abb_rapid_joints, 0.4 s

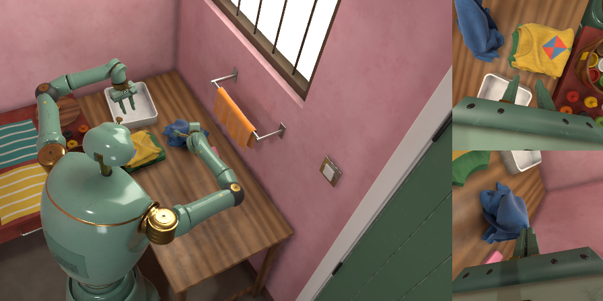R joints 93 29 -86 96 -149 48 -57, 665 1 172, 66 54 -52, 41 33 85, 2. L joints 114 54 -89 91 -106 109 -111, 549 268 225, -1 -27 -96, -91 41 -10, 33. Torso joints 220. Base. Camera -495 -676 1672, 59 25 -77, 51 -85 12
T_ROB_R: MoveAbsJ [93.1,28.5,-86.1,95.8,-149.2,47.5,-56.6], vmax, fine, tool0;
T_ROB_R: g_MoveTo 2.2;
T_ROB_L: MoveAbsJ [114.3,53.7,-89.4,90.9,-105.8,109.4,-111.3], vmax, fine, tool0;
T_ROB_L: g_MoveTo 33.2;
Set_torso [220.3];
Set_base [0.0,0.0,0.0];

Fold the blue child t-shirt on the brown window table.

T_ROB_R: MoveAbsJ [99.5,28.1,-84.2,97.4,-145.8,53.0,-57.9], vmax, fine, tool0;
T_ROB_R: g_MoveTo 0.0;
